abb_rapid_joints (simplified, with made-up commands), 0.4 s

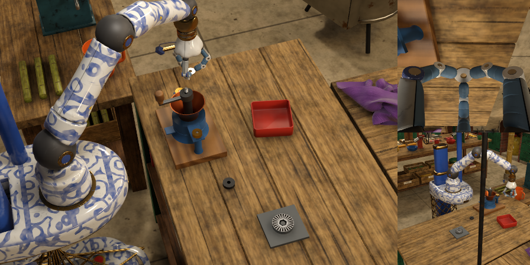R joints -26 41 15 79 -11 62 -18, 507 315 886, 1 0 -100, 49 87 0, 25, tips 0 -21 132, 17 10 133, -18 10 133. Torso joints 465. Base. Camera 179 -1192 2295, 15 66 -74, 96 -27 -5
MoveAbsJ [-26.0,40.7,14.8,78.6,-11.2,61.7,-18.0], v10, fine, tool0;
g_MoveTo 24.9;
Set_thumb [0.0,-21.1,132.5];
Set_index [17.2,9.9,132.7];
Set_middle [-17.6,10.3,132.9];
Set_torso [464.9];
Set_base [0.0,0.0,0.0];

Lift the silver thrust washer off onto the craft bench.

MoveAbsJ [-29.5,51.4,13.7,72.7,-12.7,56.6,-15.5], v300, fine, tool0;
g_MoveTo 10.0;
Set_thumb [0.0,-17.4,130.1];
Set_index [11.2,4.9,128.7];
Set_middle [-11.1,6.3,129.0];
